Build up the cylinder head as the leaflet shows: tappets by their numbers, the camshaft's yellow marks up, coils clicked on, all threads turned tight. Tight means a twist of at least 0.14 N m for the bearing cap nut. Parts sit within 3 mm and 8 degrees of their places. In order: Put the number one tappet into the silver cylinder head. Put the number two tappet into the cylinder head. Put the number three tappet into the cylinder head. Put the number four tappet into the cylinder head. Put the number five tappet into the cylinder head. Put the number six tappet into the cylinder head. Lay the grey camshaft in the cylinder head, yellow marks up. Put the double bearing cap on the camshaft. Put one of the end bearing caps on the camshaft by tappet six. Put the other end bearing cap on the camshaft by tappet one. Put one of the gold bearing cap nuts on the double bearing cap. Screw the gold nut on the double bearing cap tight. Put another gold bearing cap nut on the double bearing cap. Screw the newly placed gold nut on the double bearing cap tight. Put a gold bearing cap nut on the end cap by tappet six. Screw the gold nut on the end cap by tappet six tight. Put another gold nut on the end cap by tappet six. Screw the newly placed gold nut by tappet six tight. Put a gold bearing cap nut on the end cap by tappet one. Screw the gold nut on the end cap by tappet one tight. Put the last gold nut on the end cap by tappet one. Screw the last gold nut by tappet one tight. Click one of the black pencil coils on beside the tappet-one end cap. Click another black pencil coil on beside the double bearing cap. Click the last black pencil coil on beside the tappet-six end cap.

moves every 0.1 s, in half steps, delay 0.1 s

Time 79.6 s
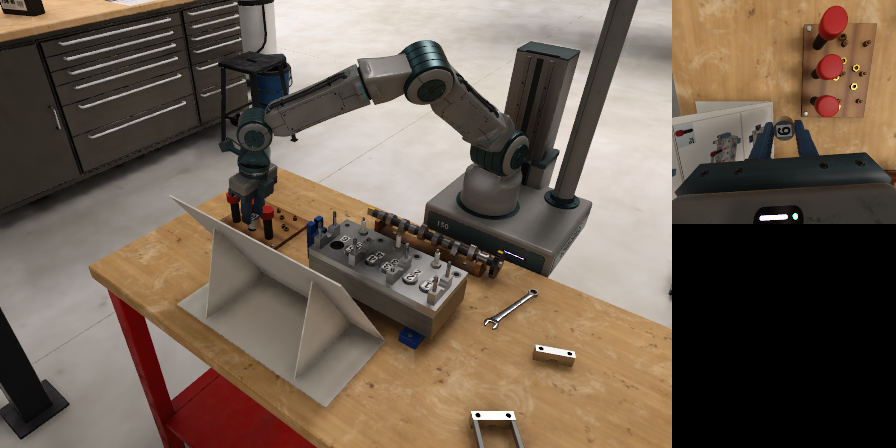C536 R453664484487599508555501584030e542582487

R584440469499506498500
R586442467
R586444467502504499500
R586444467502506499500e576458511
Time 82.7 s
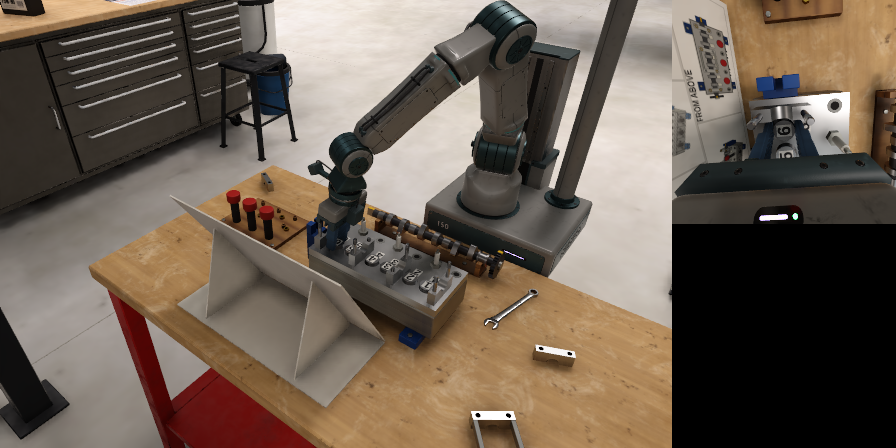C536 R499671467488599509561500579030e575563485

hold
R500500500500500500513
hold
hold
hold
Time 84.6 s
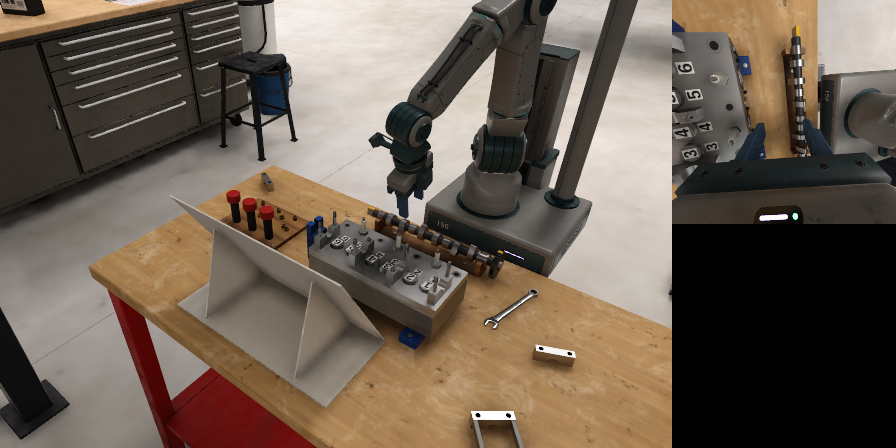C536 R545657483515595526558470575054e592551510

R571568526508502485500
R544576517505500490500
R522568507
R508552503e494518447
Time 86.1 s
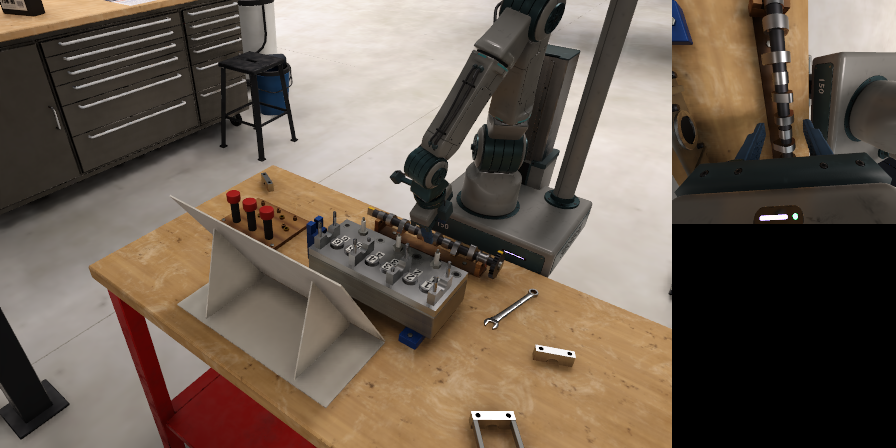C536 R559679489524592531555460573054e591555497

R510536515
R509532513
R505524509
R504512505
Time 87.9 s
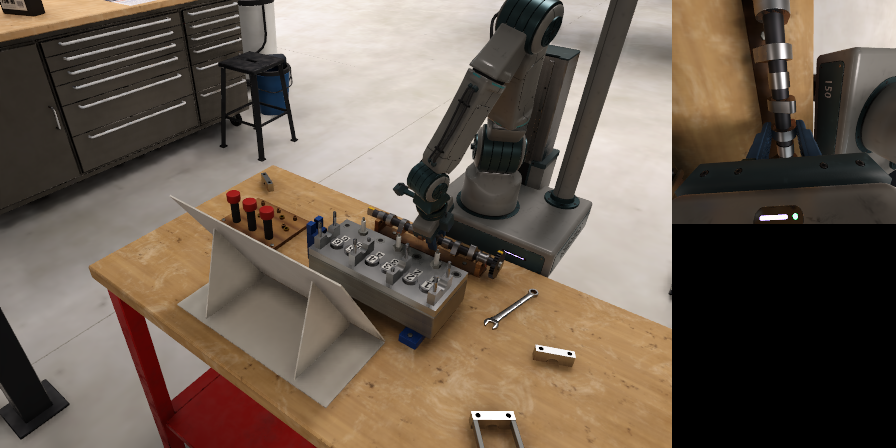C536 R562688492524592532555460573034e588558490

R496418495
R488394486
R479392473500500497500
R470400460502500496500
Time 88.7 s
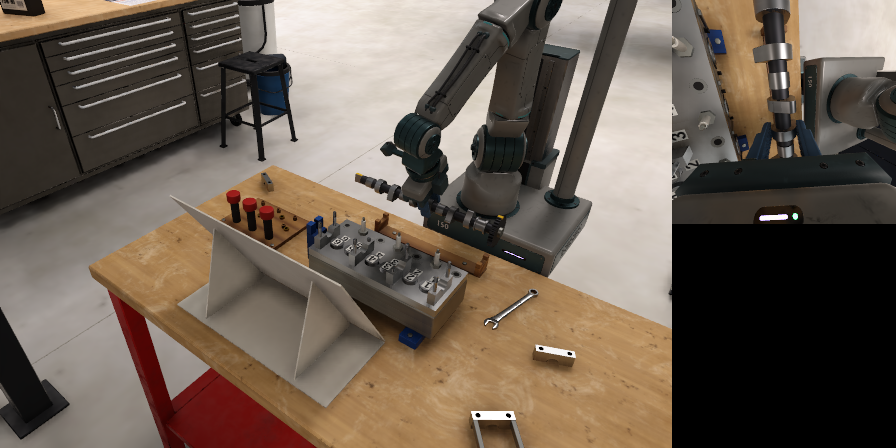C536 R551654478526590534555457572034e593551506

R437466419
R439468421503500497500
R439472421505500496500
R439480421506500498500
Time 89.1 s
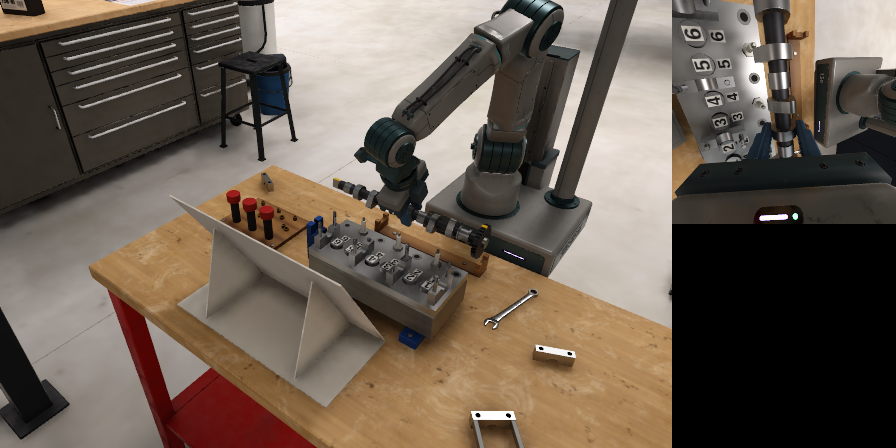C536 R538648460529589536553454571034e588559488

R448504434e462554429
R462528454502500499500
R478538474
R491532489
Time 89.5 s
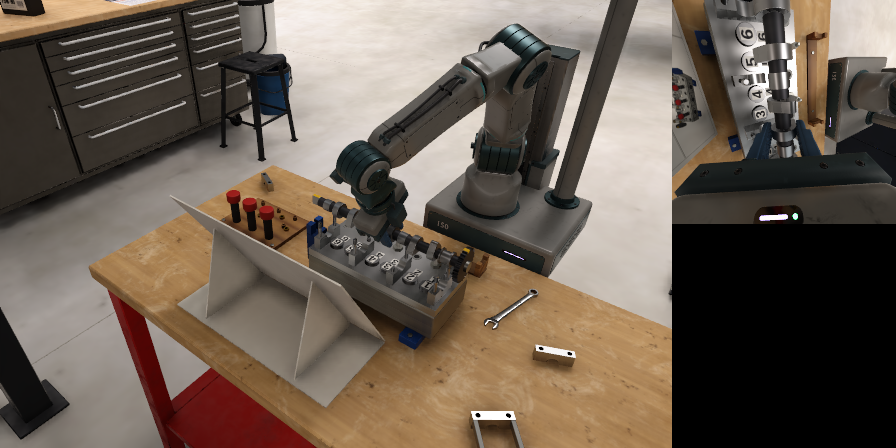C536 R527652447530587538553451569034e579570472

R499514498
hold
hold
hold
hold
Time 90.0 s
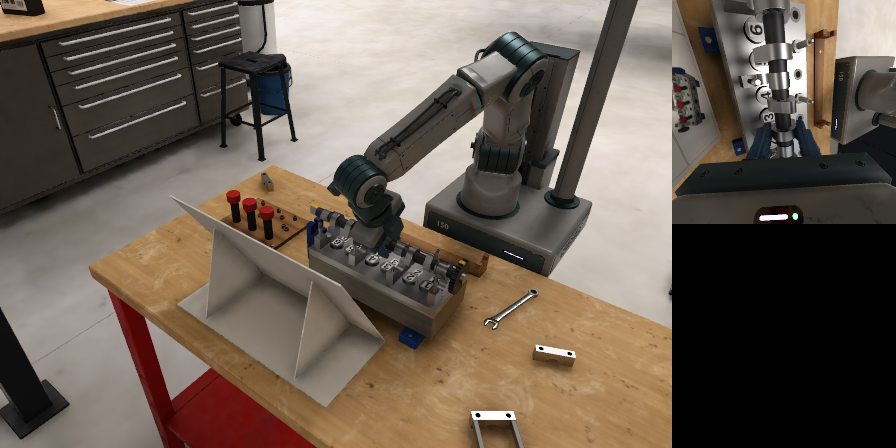C536 R527657447530588538553452569034e578573470

R501490502500500497500
hold
hold
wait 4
R501500502
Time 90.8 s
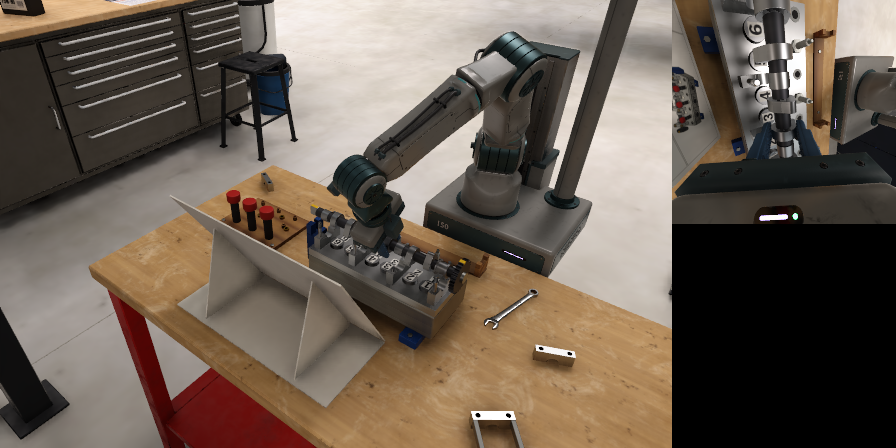C536 R527657447531587538553451569034e578573470

R501510502
R501516502
R500514500
R500510500
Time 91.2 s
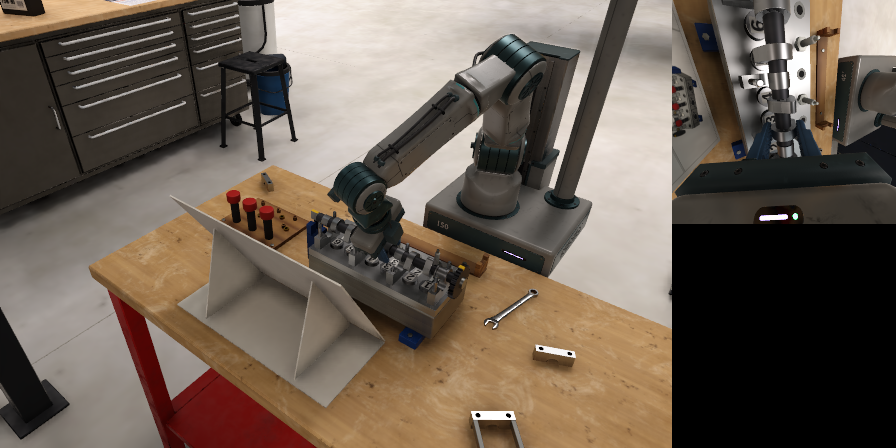C536 R527661447531587538553451570034e577574469

R500508500
hold
hold
R500490500
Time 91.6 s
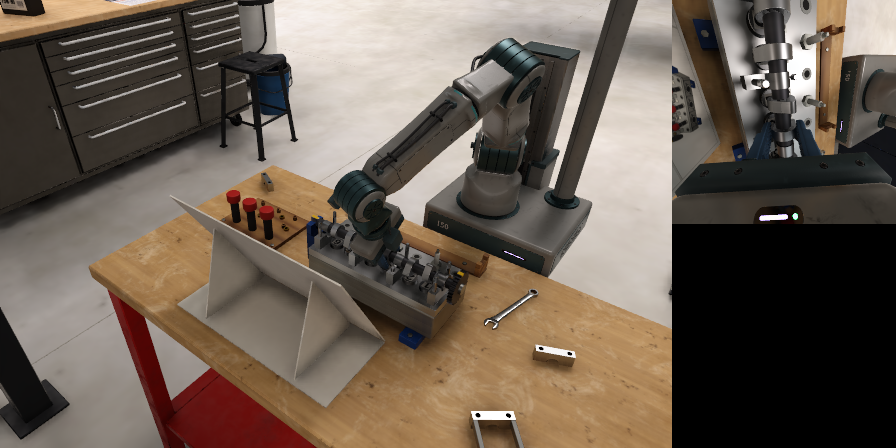C536 R527664447531587538553451569034e576575468

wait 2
R500492500
R500496500
R500500500
R500500500
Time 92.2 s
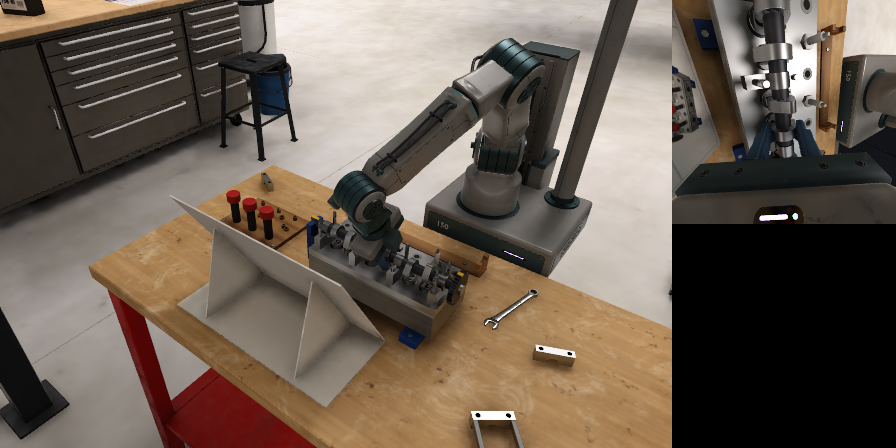C536 R527664447531587538553451569034e576575468

R501498502
R501498502
R500496500
hold
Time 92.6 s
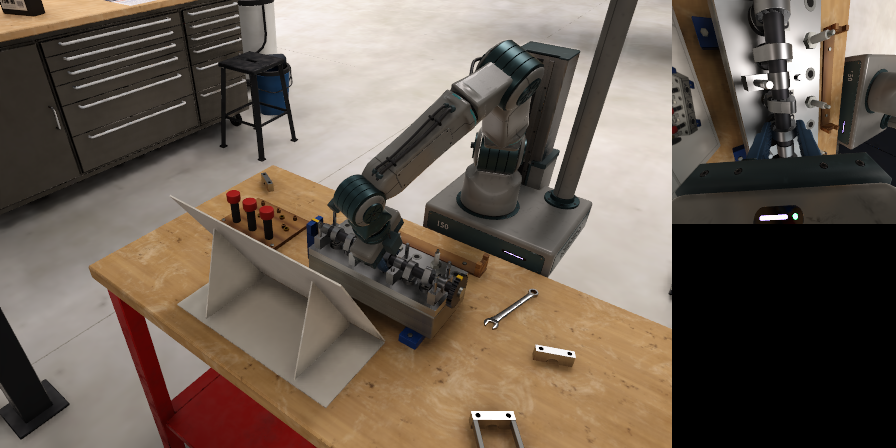C536 R527666447531587538553451570034e576576467

hold
R500492500502500499500
hold
R503500503500500500512
hold
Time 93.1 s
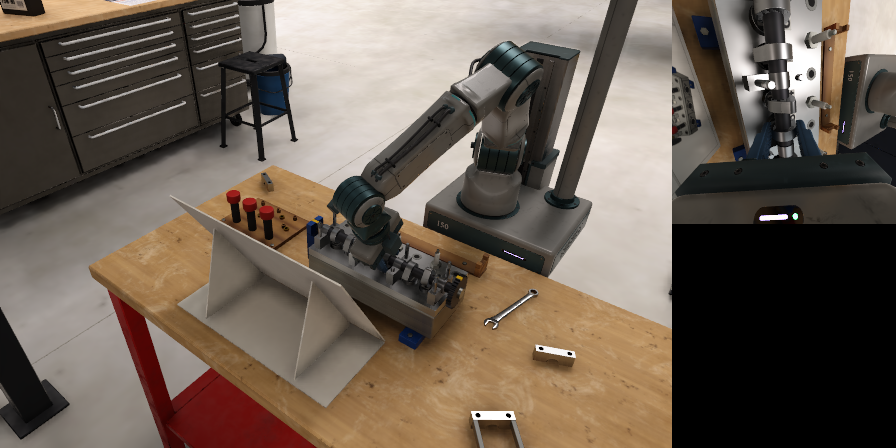C536 R527666447531587538553451569034e576576467

hold
R499504498
hold
hold
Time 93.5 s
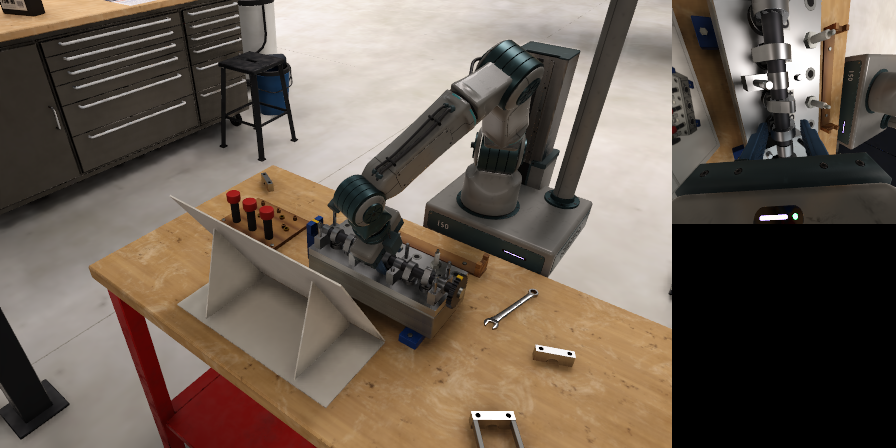C536 R527666447531587538553451570046e576576467

R493482492e503504495
R487458482
R487438479
R492430478500502500500
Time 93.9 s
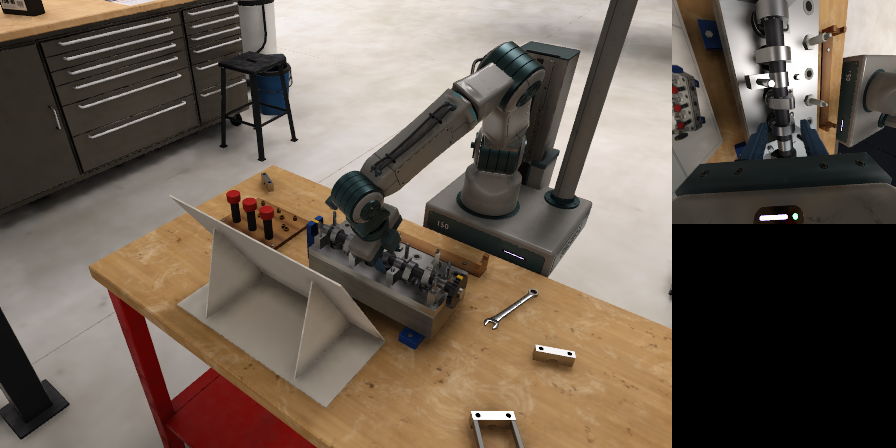C536 R526662445531587538553451570046e576576467

R510434460497510505500
R531450435496520511540
R547478417493526514540
R549508407492528515540e534512475
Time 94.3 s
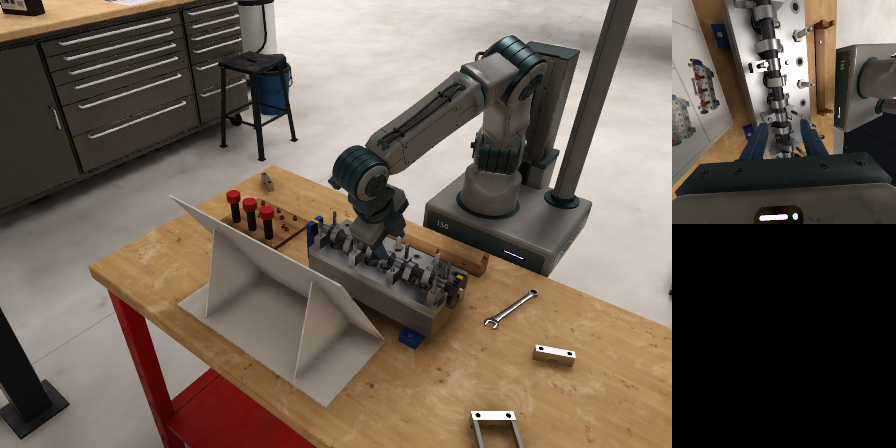C536 R528648436530589534560455566048e578574468

R549520404492530515513e536520468
R552520404493530517500
R550520406493530517500
R549520404490530516500
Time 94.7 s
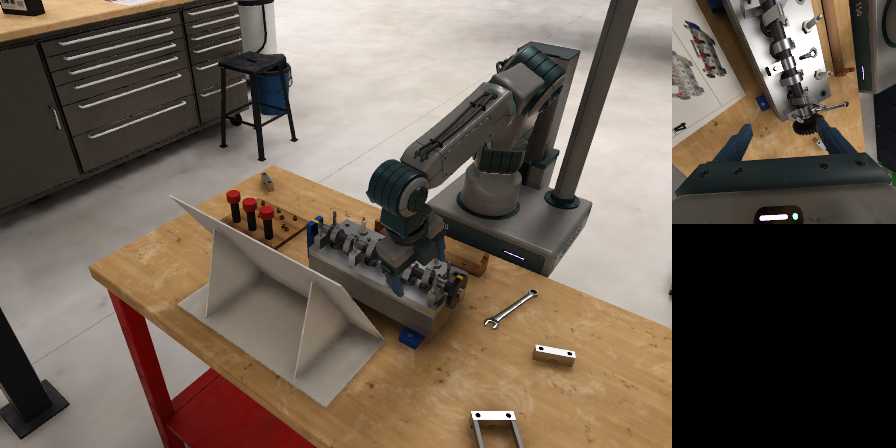C536 R539651416525594523578466553092e585578462

R550522403490530516500
R550520406492530515500
R549520404492530515500e533538465
R547520405490530516500e535542464
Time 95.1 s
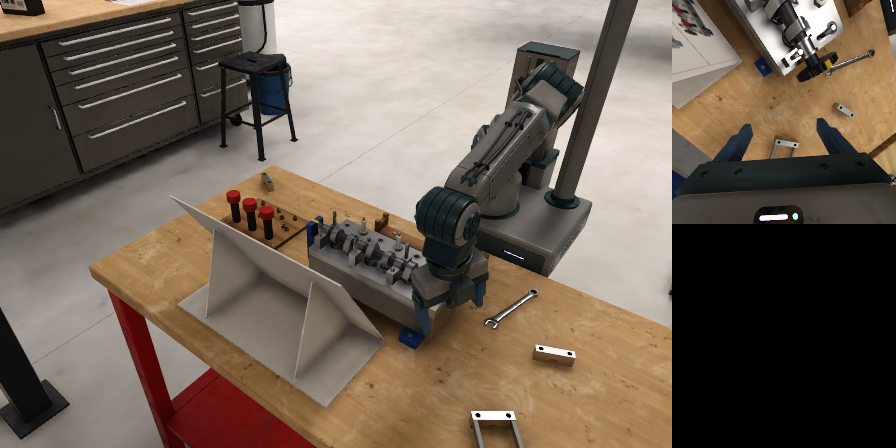C536 R550656395518598513591479535092e592584456

R549524407490530516500e531544465
R547528408492530515500e525552465
R543544415492526515500e521558463
R537562427492522512500e521562466
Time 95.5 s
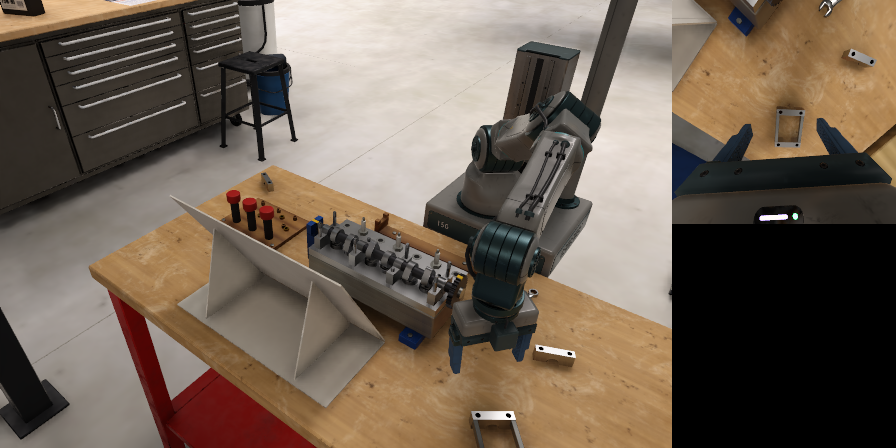C536 R559660377509599505598490516092e598594448

R525574449494516508500
R513576470497510505500
R505566485497506503500
R503548495
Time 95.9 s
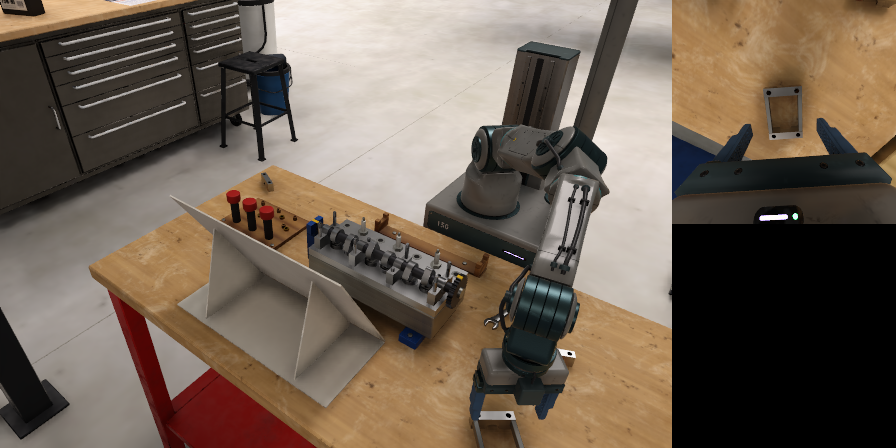C536 R566676362501600501600499501092e601607442

R500526500
hold
hold
hold
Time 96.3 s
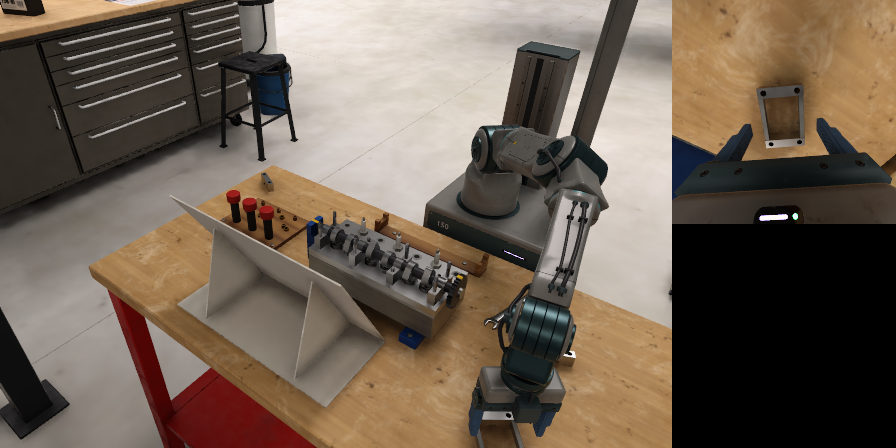C536 R567683361501600500600499500092e602609441

hold
hold
R499500498
hold
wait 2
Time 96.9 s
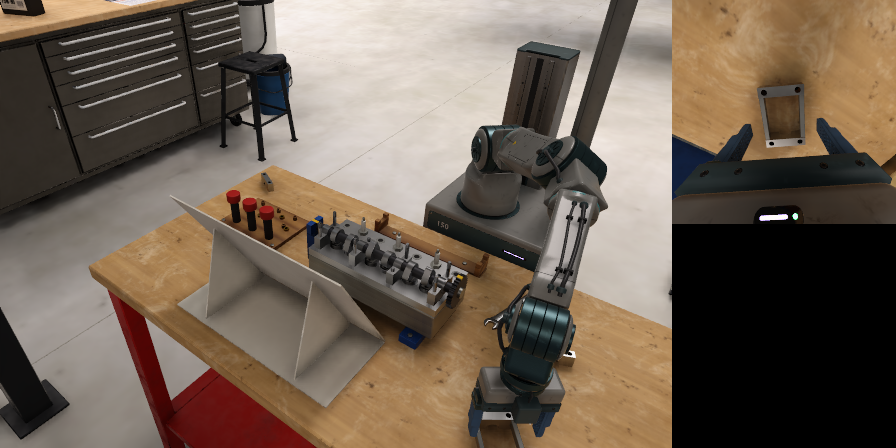C536 R566683361501600499600499500092e602609441

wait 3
R498518501
R498536501
R499542498
R500538500
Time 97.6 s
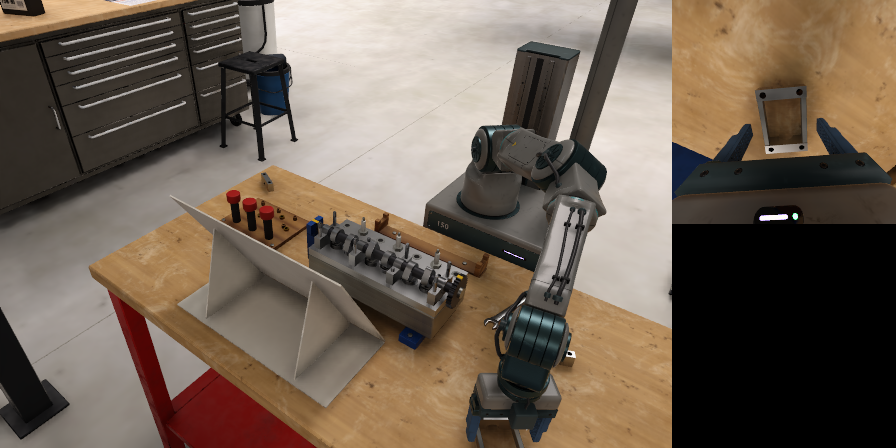C536 R566688361501600500600499500092e602611440

R500532500
R500522500
R500512500
hold
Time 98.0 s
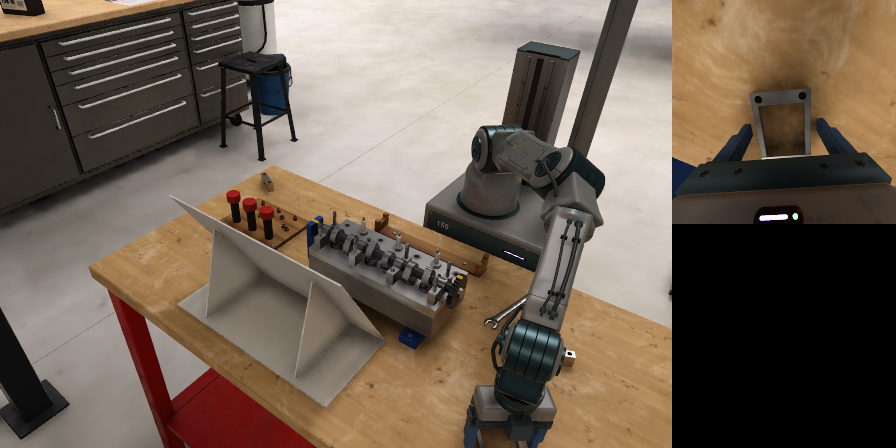C536 R566693361501600500600499500092e602614439

hold
R500500500500500500460
R500500500500500500460
R498500501500500500460
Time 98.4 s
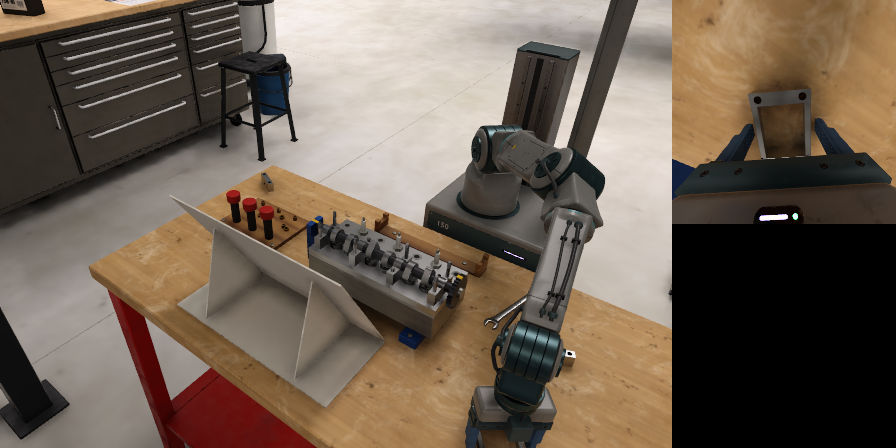C536 R566694361501600499600499500073e602614439

R498500501500500500490
R500500500500500500490
R500500500500500500490
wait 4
R500474500
R500446500
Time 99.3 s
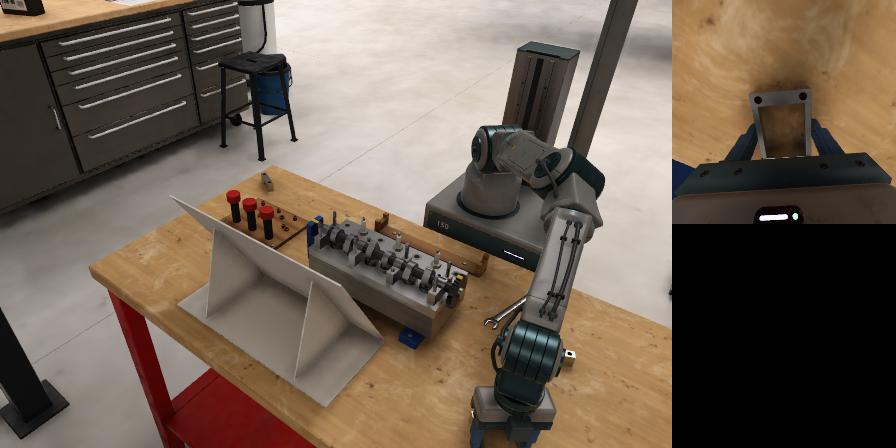C536 R566694361501600500600499500072e602614439

R498418501e501472510
R497402503e499468511
R497396508500498500500
R490394519500494500500
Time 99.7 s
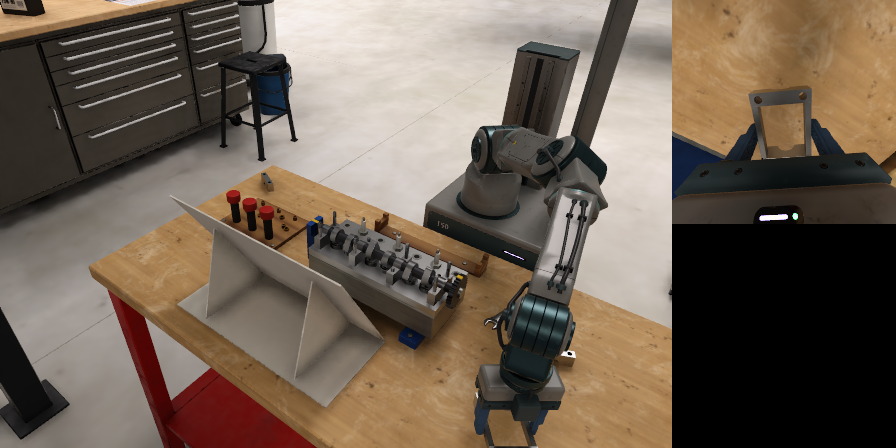C536 R566678361501600499600499500072e602608441

R480402538500488500500
R471412555500484500500
R464430571500480500500
R459446584503476500500
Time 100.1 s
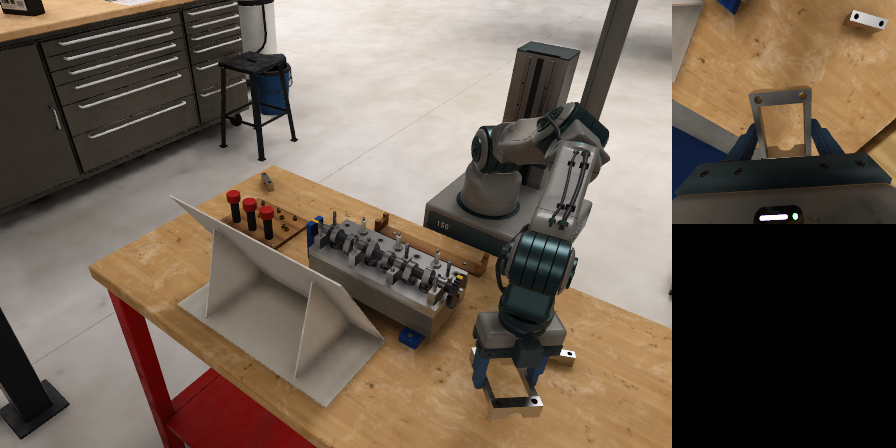C536 R562657369501600499600499508072e601594448

R456462592503472500500e506432553
R453472595500472500500e505436554
R452478597500472500500
R451480599501472502500
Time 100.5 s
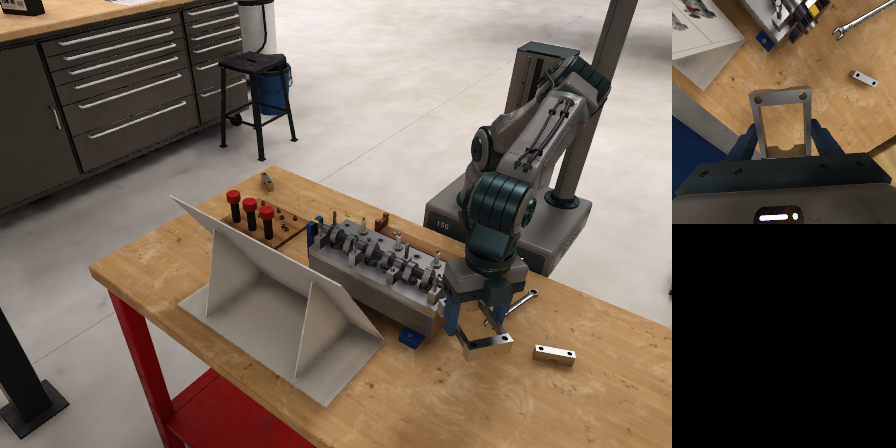C536 R553649388501600499596499528072e602578460

R451480596503472500500
R453480595502472499500
R453480595500472500500
R452478597500472500500e486462560
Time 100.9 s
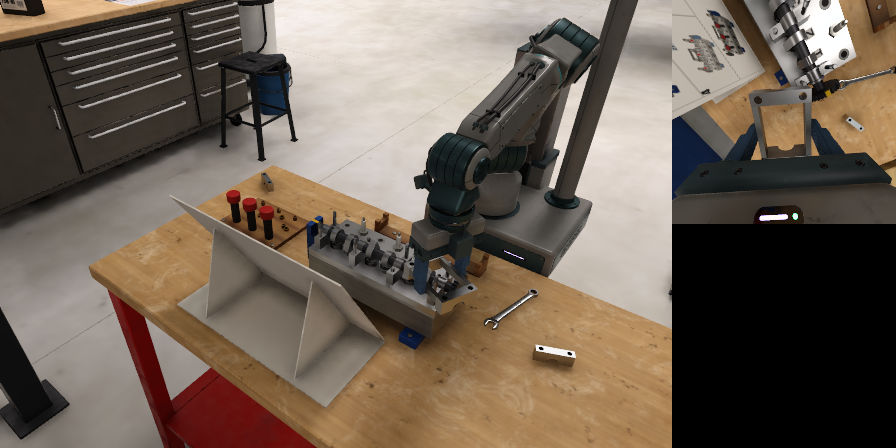C536 R542645409501600500588499548072e599567473

R452478597500470500500e486466557
R453480595501470502500
R451482596501472502500
R454488593502474499500
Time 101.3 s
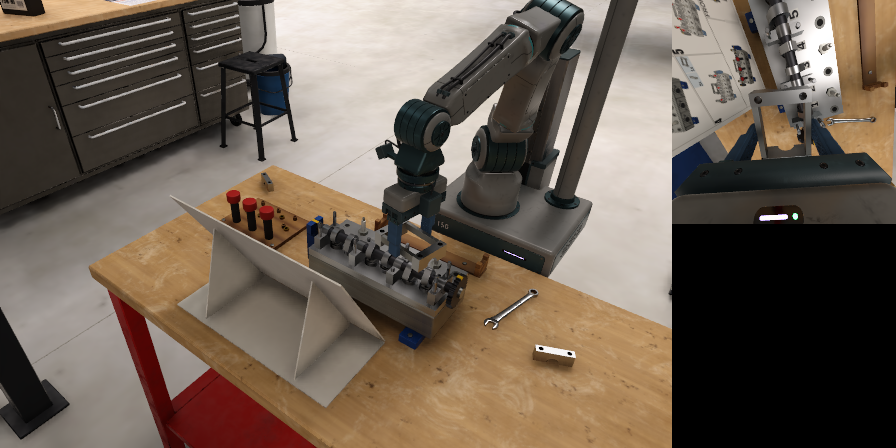C536 R532640430500600499575500566072e595559487

R461512580502478499500
R470538560500482500500
R484548533500488500500
R493542514
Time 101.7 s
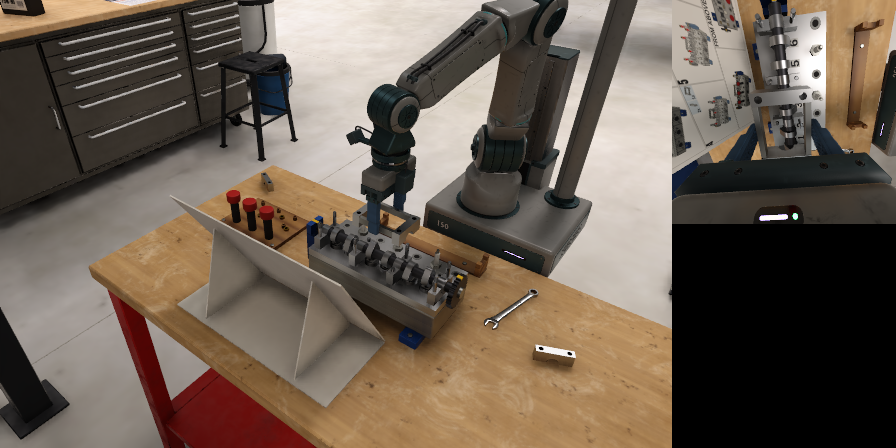C536 R523643447501600499562500578072e591555495

R498524504
hold
hold
hold
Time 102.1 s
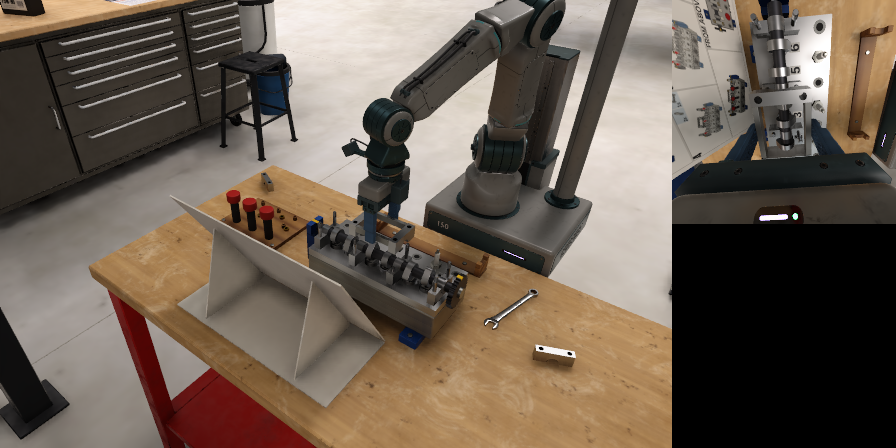C536 R522649449501600500561500579072e590556493

R500500500
hold
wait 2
R500508500
R500518500e502506487
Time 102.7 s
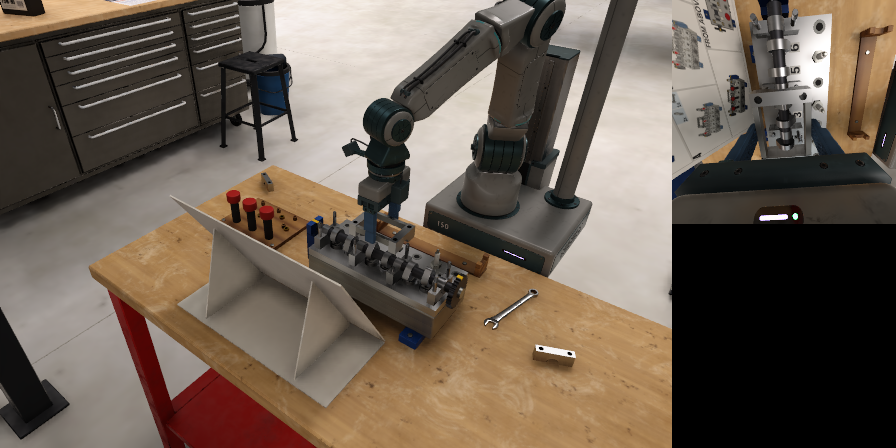C536 R522649449501600500561500579072e590556493

R500520500
R500518500
R501516502
R500518500
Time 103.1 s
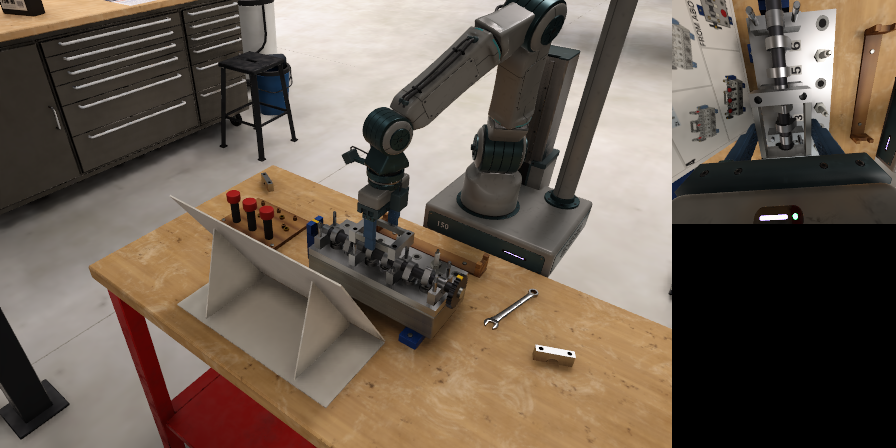C536 R522653449501600500561500579072e590557491

R500520500
R500520500
R500518500
R500518500
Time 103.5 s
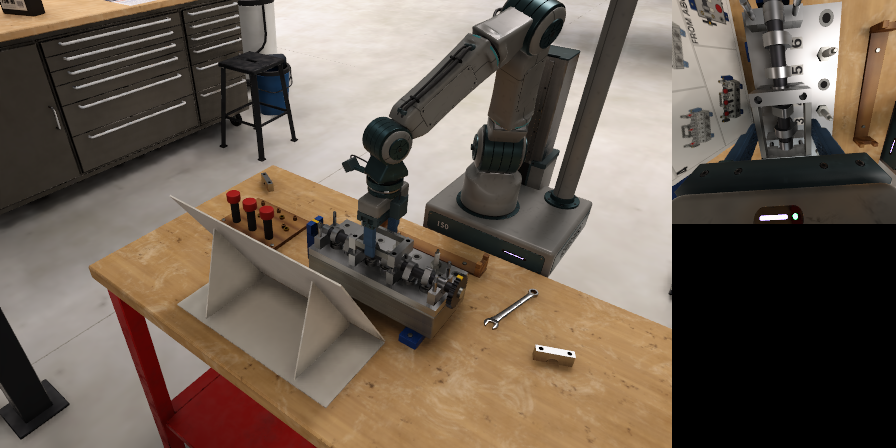C536 R522658449501600500561500579072e589558489

R500518500
R501516502
R501510502
hold
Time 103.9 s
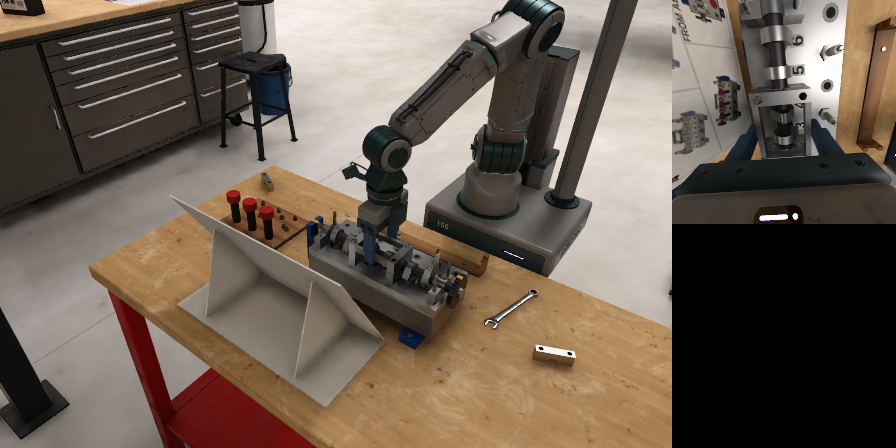C536 R523662449501600500561500579072e588559487

hold
R500502500500500500513
hold
hold
